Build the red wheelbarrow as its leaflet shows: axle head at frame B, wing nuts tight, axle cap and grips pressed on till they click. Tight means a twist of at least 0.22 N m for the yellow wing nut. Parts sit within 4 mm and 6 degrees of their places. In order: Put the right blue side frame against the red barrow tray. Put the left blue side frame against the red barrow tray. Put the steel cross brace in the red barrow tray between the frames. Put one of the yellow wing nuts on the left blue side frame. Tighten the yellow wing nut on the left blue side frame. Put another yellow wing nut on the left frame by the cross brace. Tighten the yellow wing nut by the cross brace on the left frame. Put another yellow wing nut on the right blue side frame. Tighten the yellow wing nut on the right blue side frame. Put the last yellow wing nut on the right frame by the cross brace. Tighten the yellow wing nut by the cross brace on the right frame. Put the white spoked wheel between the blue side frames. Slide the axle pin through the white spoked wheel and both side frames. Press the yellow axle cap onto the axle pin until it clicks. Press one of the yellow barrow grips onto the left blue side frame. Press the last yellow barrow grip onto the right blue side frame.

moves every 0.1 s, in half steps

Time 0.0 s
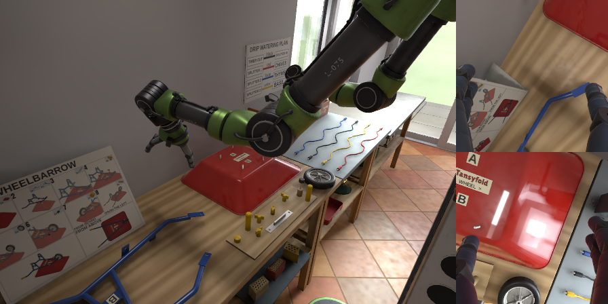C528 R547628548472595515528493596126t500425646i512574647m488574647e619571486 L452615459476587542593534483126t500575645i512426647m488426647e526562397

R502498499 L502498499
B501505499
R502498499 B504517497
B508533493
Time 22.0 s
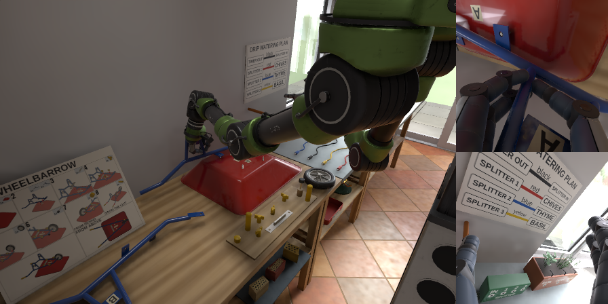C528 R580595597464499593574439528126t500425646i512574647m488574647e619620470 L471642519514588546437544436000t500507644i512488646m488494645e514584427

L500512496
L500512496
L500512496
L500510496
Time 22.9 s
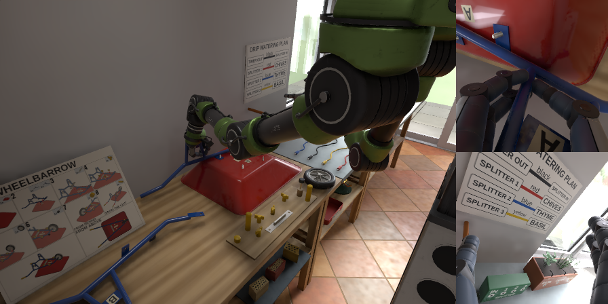C528 R581595596464499593574439528126t500425646i512574647m488574647e619620470 L471645519514588546437544436000t500507644i512488646m488494645e514584427

L501500497t500485493i500525486m500511494
Lt500495498i500510496m500504498
Lt500501500i500499500m500499500
Lt500502500i500498500m500498500
Lt500503500i500497500m500497500
Lt500504500i500497500m500496500
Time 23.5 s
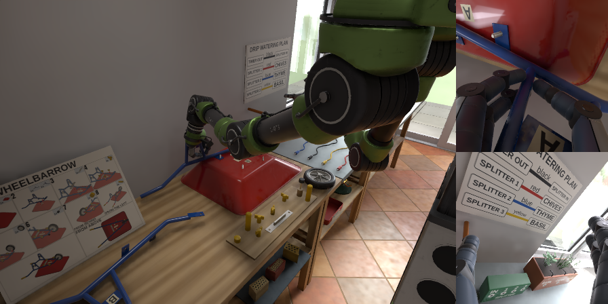C528 R580595597464499593574439528126t500425646i512574647m488574647e619620470 L471646519514588546437544436005t500510644i512484646m488491645e514584428

Lt500516501i500487500m500484501
Lt500516501i500485500m500481501
Lt500512501i500490500m500480501
Lt500506501i500499501m500492501
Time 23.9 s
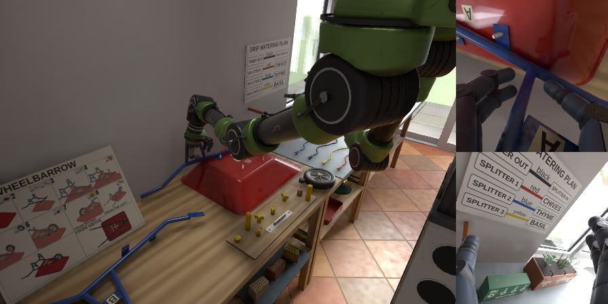C528 R581595596464499593574439528126t500425646i512574647m488574647e619620470 L471645519514588546437544436034t500523645i512472646m488472646e514584427

Lt500505501i500503500m500500501
Lt500503501i500501500m500501500
Lt500496499i500504499m500505499
L500500496t500492497i500507498m500508498
Lt500495499i500505499m500506499
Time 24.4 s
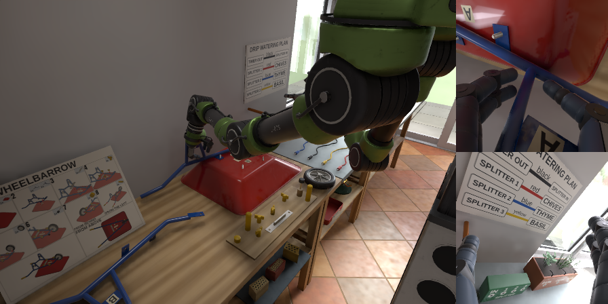C528 R581595597464499593574439528126t500425646i512574647m488574647e619620470 L471646519514588546437544436027t500520644i512476646m488476646e514584427

Lt500506502i500499501m500499501
hold
L502496495t500509502i500495501m500494501
L510492484t500507501
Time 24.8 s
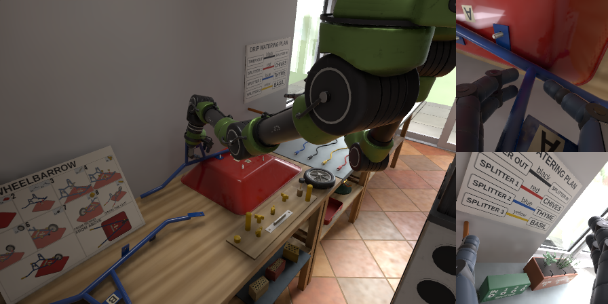C528 R581595597464499593574439528126t500425646i512574647m488574647e619620470 L471645519514588546437544436030t500523645i512476647m488476647e514584427

L517486472t500507501
L527474458t500506500m500499500
L530460452500498500500t500502500
L532450451t500499500
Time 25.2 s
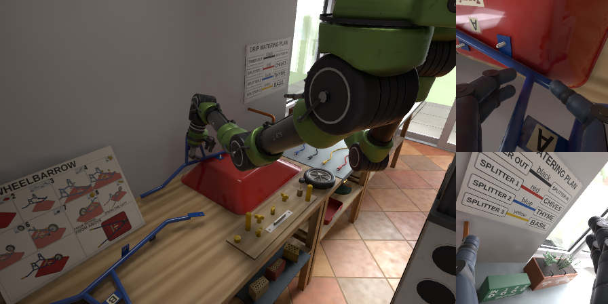C528 R580595597464499593574439528126t500425646i512574647m488574647e619620470 L474642514514588546438544435040t500530646i512473647m488473647e516591422

L531446454
L525458450501496493500
L518482440505492487500
L502520415511480472500
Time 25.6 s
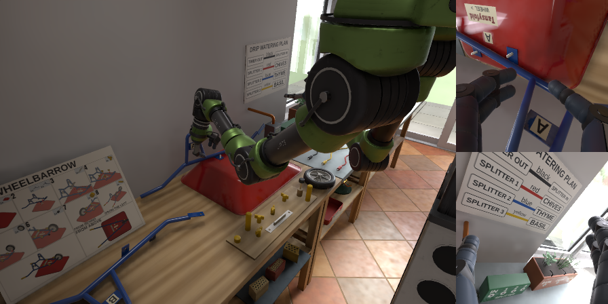C528 R581595597464499593574439528126t500425646i512574647m488574647e619620470 L478636507515587547440546434038t500528646i512473647m488473647e519598417

L483550391519466460500
L461560368525454450500
L447554357530444446500
L433536355534438446500
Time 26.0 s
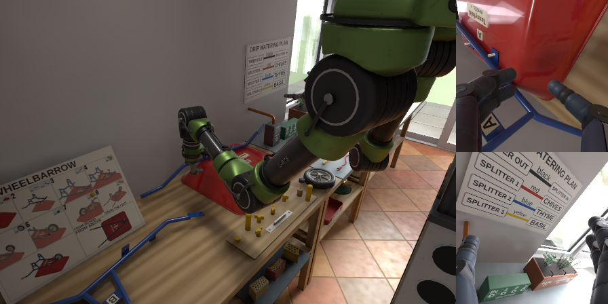C528 R580595596464499593574439528126t500425646i512574647m488574647e619620470 L474643489522577560467564431038t500528646i512473647m488473647e518609400

L424520355535436448500
L416502356537432451500
L412490358536432454500
L410482357535430457500
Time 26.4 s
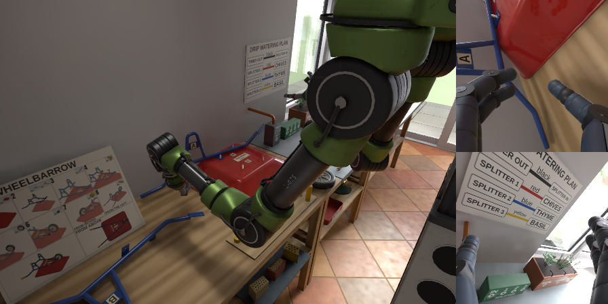C528 R581595596464499593574439528126t500425646i512574647m488574647e619620470 L461645468515558580510580441038t500528646i512473647m488473647e518616382

L408476358533432458500
L408476358531432459500
L410476357530434461500
L412482354528434460500
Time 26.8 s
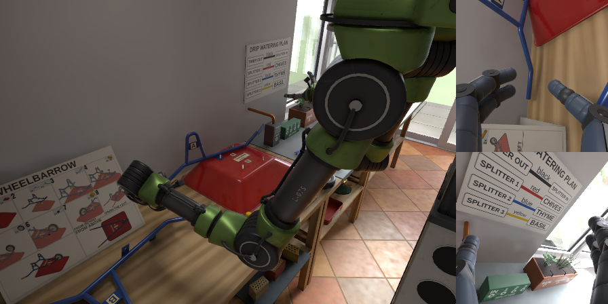C528 R580595596464499593574439528126t500425646i512574647m488574647e619620470 L446641446494542591547581465038t500528646i512473647m488473647e520619370

L416486352526434461500
L421496349524434457500
L428506348522434454500
L436520347521434450500
